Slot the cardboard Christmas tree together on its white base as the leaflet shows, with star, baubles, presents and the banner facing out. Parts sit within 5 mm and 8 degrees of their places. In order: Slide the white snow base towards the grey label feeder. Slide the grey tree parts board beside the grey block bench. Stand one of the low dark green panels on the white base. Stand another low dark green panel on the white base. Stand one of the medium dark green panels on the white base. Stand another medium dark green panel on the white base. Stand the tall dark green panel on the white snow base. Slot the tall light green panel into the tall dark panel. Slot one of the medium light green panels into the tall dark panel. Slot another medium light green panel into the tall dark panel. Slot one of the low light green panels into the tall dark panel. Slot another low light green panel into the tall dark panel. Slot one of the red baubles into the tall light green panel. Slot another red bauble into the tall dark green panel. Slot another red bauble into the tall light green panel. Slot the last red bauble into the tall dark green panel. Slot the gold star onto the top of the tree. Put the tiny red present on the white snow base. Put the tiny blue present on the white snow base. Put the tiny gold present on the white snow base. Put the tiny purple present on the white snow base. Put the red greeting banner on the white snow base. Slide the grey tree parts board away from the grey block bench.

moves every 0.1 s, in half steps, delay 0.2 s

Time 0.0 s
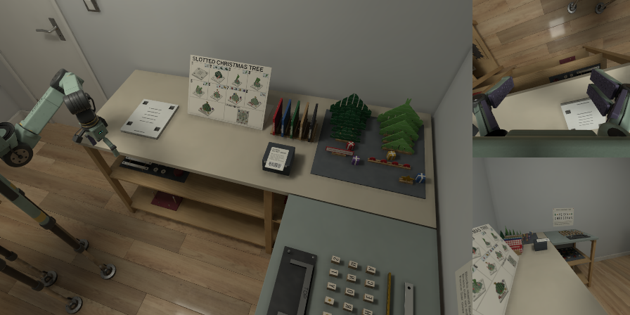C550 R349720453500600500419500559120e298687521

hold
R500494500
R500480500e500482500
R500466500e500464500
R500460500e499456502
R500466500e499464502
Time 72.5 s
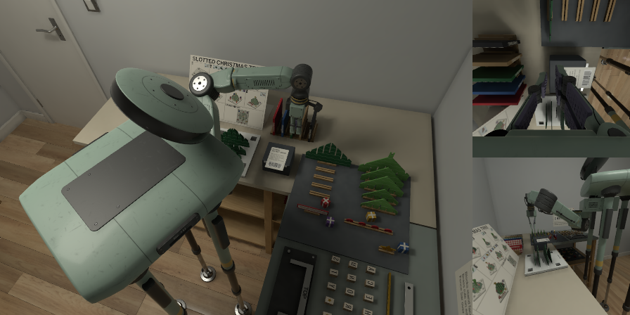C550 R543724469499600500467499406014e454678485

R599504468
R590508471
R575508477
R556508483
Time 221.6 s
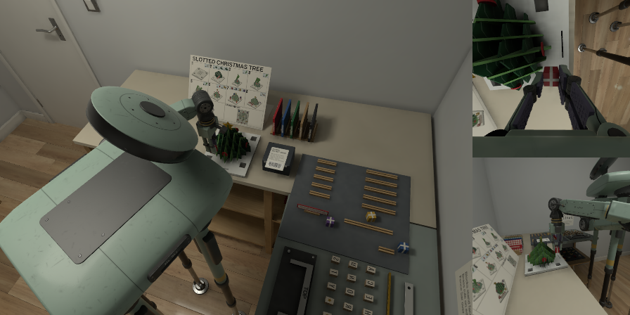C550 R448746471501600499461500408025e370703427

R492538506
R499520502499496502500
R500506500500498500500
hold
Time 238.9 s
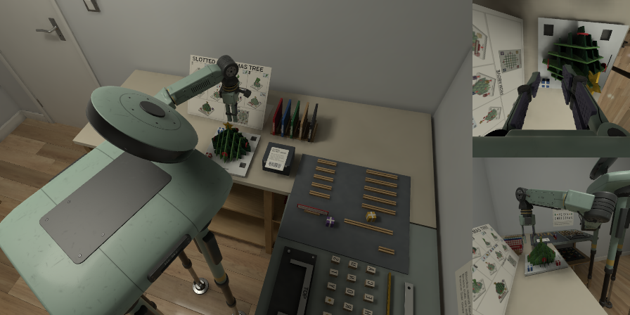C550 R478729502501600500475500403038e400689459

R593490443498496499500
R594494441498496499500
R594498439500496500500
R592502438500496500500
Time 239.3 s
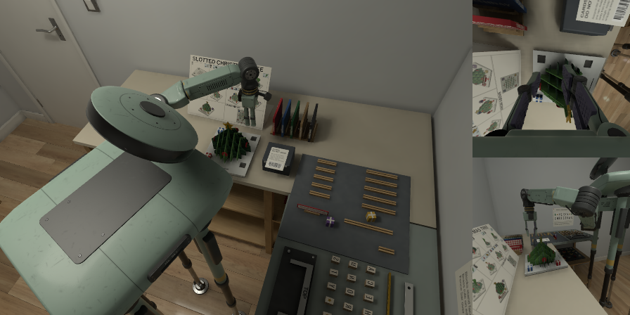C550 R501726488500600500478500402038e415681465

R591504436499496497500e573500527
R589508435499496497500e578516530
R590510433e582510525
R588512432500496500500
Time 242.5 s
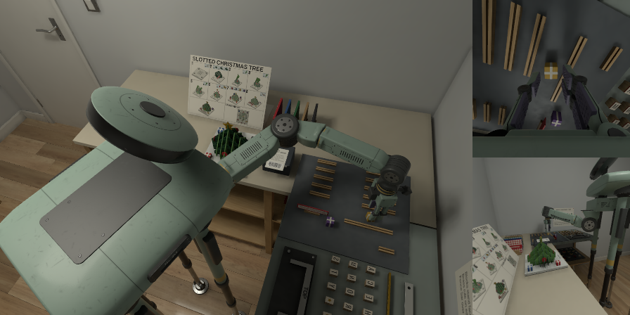C550 R604755391500600500500500400038e526692437

R500524500
R499524502
R499518502
R500510500
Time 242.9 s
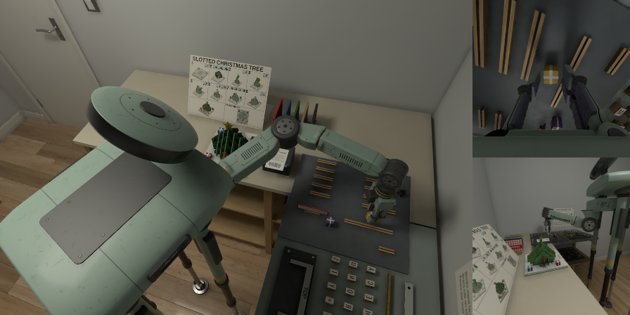C550 R604760391500600499500499400038e526694437

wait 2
R500500500
hold
R500500500500500500482
hold
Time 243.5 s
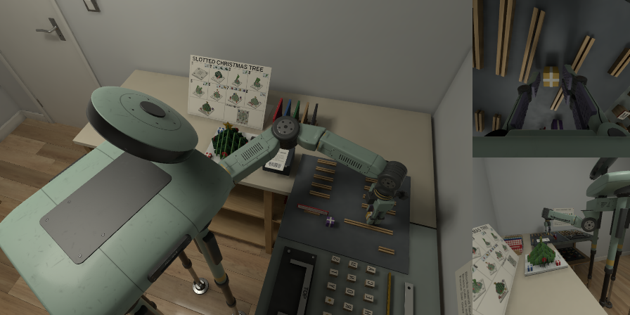C550 R604762391500600500500500400038e526696438

hold
hold
hold
hold
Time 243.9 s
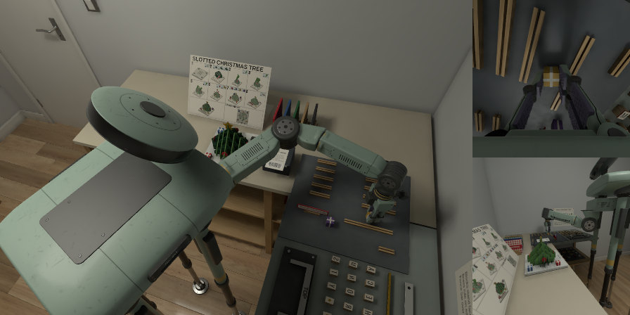C550 R604762391500600500500500400025e526696438

R500500500500500500492
hold
hold
hold
hold
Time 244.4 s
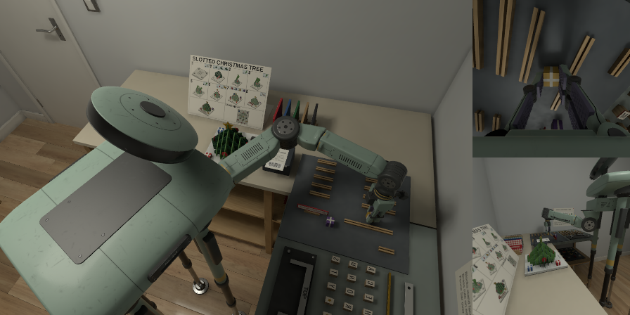C550 R604762391500600500500500400025e526696438

R497486503500502500500
R489472507500504500500
R468462519500506500500
R448462529502508501500
R429458542499508502500
R416462548499506502500
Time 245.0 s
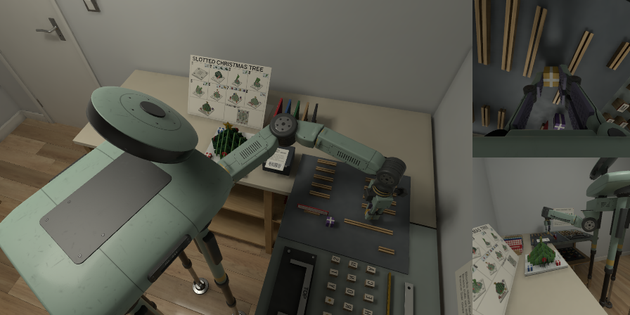C550 R599756394501600500497500400025e521691443

R408464554499506502500
R409470552499506502500e423496565
R409474552499506504500e426516564
R406476555499506502500e416510561
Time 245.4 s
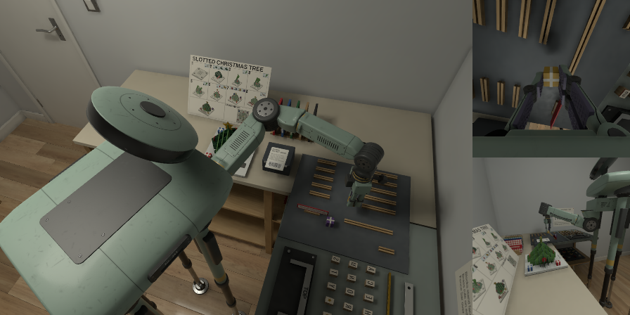C550 R581748404501600500492500400025e505686457

R406476553501506503500e411498551
R404478554501506503500e405494544
R406482555
R405484557499504502500
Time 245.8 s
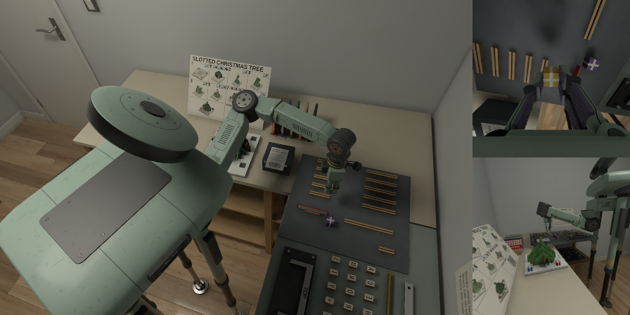C550 R564743414501600500488500401025e491687467

R404486554499506502500
R403488556499506502500
R403490556499506504500
R403492556e382504505
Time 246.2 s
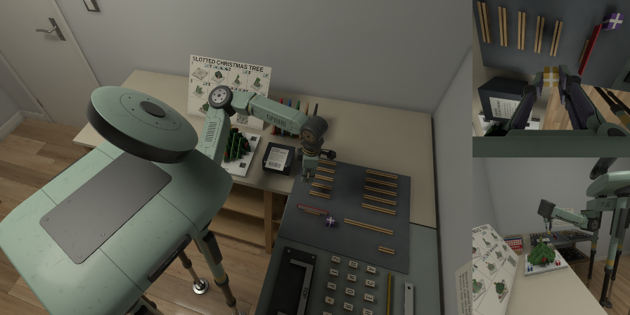C550 R544740425501600500484500401025e468687474

R403496556499504502500
R406498555499506502500
R406502555501506503500
R406508555501506503500e384522476
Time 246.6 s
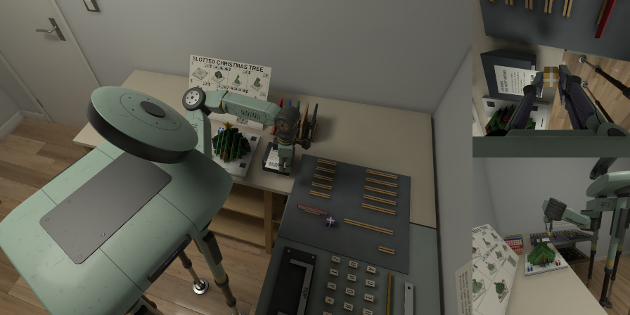C550 R524738437501600500481500402025e443689476

R406514555499506502500e381520465
R406520555500506500500e380506447
R408532554500506500500e388516444
R414542549502508501500
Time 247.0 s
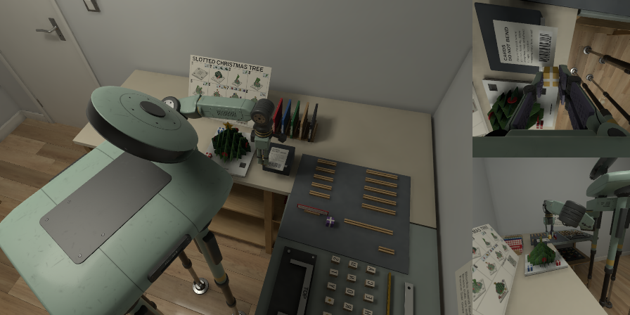C550 R504739448500600500476500403025e418694471

R432554539501508503500
R453560527501508503500
R474554515499506502500
R489538507500504500500
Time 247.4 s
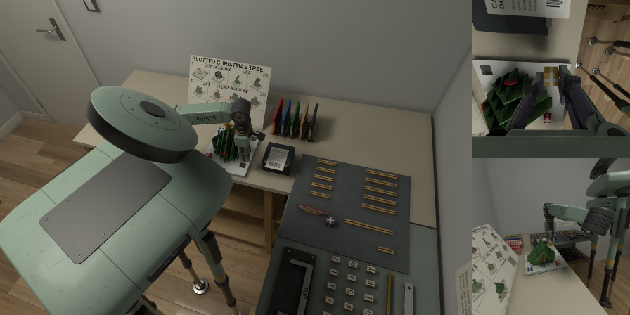C550 R487748459501600500471500404025e397702461

R497520501
R500506500
hold
hold
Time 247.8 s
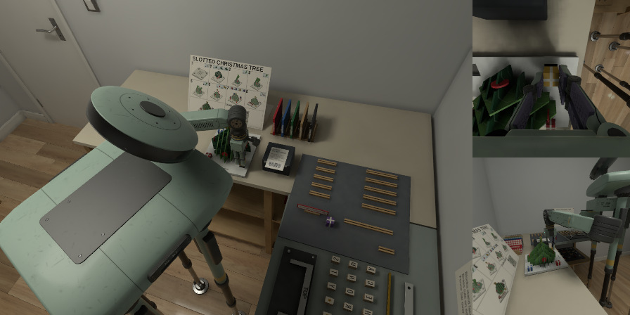C550 R483757461500600500468500405025e393707458

hold
R502504501
R502508501
R502510501
R501510498
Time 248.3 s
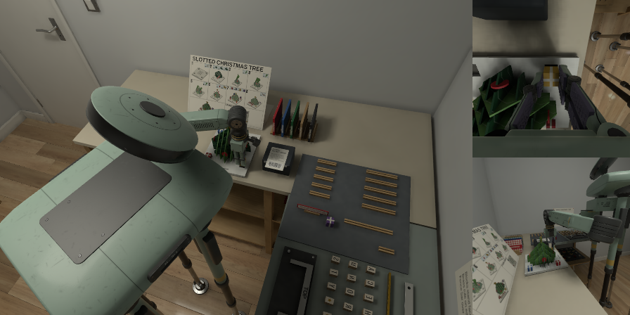C550 R483757461500600500468500405025e394708459

R501510498
R500510500
R499508502
R500510500
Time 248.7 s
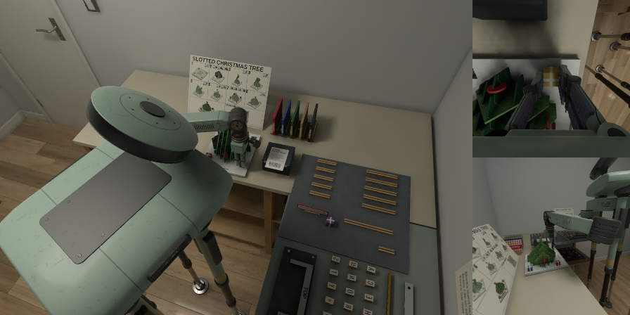C550 R483759461500600500468500405025e394708459

R500510500
R500510500500500500510
R500504500500500500508
hold
